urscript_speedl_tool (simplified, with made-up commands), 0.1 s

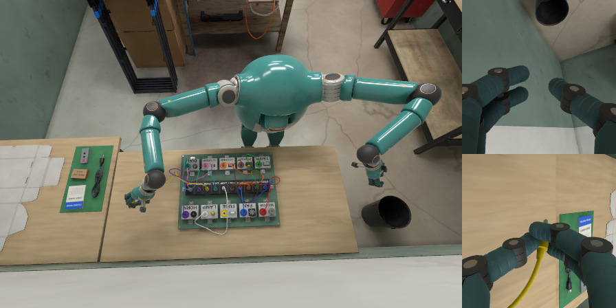R -427 962 160, -61 75 -25, -77 -64 -5, 0, tips 0 -8 143, 12 -1 143, -12 14 147. L 647 933 265, 62 77 -17, 43 -15 89, 18, tips 0 18 145, 12 -17 146, -12 -18 147. Base. Camera 1951, -1 93 38, 100 1 0

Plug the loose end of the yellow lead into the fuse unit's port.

right: speedl(in_tool([0.048, -0.015, -0.164, 0.33, 0.24, -1.29]), a=5)
right: rq_move(254)
right: set_thumb([0.000, 0.013, -0.011])
right: set_index([0.000, -0.014, -0.012])
right: set_middle([0.000, -0.010, -0.005])
left: speedl(in_tool([0.000, 0.000, 0.000, 0.00, 0.00, 0.00]), a=5)
left: rq_move(218)
left: set_thumb([0.000, 0.000, 0.000])
left: set_index([0.000, 0.000, 0.000])
left: set_middle([0.000, 0.000, 0.000])
set_base([0.000, 0.000, 0.00])
